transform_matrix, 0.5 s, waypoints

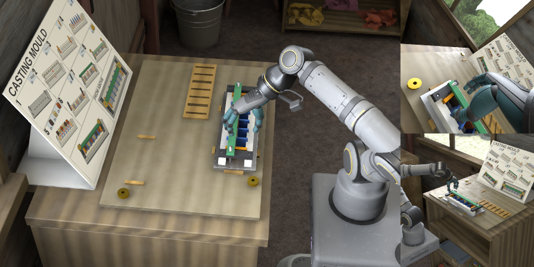R 365 -1 102, 5 -1 -100, 97 22 4, 45, tips 13 11 104, 20 69 105, 5 68 105. Base. Camera 348 1082 1112, 8 -72 -69, -99 -10 -1
matrix: -0.222 0.974 0.045 0.365 0.975 0.223 -0.005 -0.001 -0.015 0.043 -0.999 0.102; gripper: 0.045; thumb: 0.013 0.011 0.104; index: 0.020 0.069 0.105; middle: 0.005 0.068 0.105
base: 0.000 0.000 0.000

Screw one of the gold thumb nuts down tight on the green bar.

matrix: -0.472 0.882 -0.001 0.334 0.882 0.472 -0.001 0.090 0.000 -0.002 -1.000 0.058; gripper: 0.042; thumb: 0.013 0.012 0.104; index: 0.020 0.067 0.105; middle: 0.005 0.067 0.105
